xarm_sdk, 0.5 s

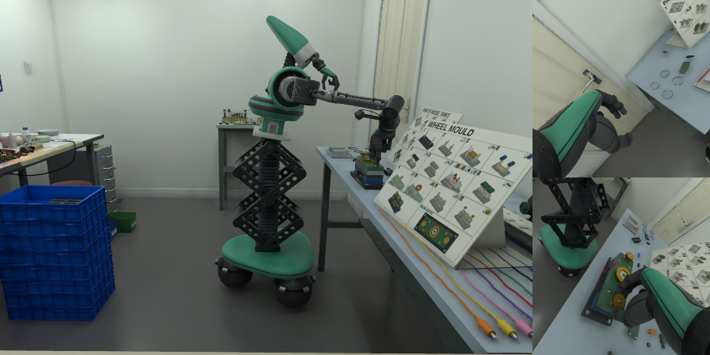R 336 -614 901, 1 0 -100, 9 100 1, 23, tips 15 27 125, 24 65 125, 6 66 125, -10 41 66, -21 39 59. L 336 347 1124, 1 0 -100, -96 26 -1, 36, tips 15 -21 124, 24 -72 125, 6 -73 126, -10 -40 66, -21 -39 60. Base. Camera -77 -1841 1164, 2 97 -26, 100 -1 2
right.set_servo_cartesian([335.8, -614.2, 900.5, 179.7, 0.6, 174.7])
right.set_gripper_position(207)
right.move_thumb(14.7, 26.9, 124.5)
right.move_index(23.8, 64.8, 125.4)
right.move_middle(5.9, 65.7, 124.9)
right.move_ring(-10.2, 40.5, 65.9)
right.move_little(-21.5, 39.0, 59.2)
left.set_servo_cartesian([335.8, 347.2, 1124.0, -179.3, 0.3, -105.3])
left.set_gripper_position(322)
left.move_thumb(15.4, -21.0, 124.0)
left.move_index(23.8, -72.1, 125.4)
left.move_middle(6.0, -72.7, 125.5)
left.move_ring(-10.2, -40.3, 66.1)
left.move_little(-21.1, -38.7, 59.9)
base.move(0.0, 0.0, 0.0)

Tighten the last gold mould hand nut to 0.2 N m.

right.set_servo_cartesian([335.2, -612.9, 900.2, 179.6, -0.3, 119.7])
right.set_gripper_position(27)
right.move_thumb(18.4, 59.0, 112.5)
right.move_index(21.4, 48.9, 119.7)
right.move_middle(5.5, 50.5, 119.2)
right.move_ring(-10.2, 40.5, 60.8)
right.move_little(-20.0, 39.1, 54.4)
left.set_servo_cartesian([335.3, 347.4, 1124.1, -179.2, 0.3, -105.3])
left.set_gripper_position(317)
left.move_thumb(15.3, -21.2, 124.0)
left.move_index(23.7, -72.3, 125.3)
left.move_middle(5.6, -72.0, 125.3)
left.move_ring(-10.3, -40.4, 65.3)
left.move_little(-20.7, -38.8, 60.0)
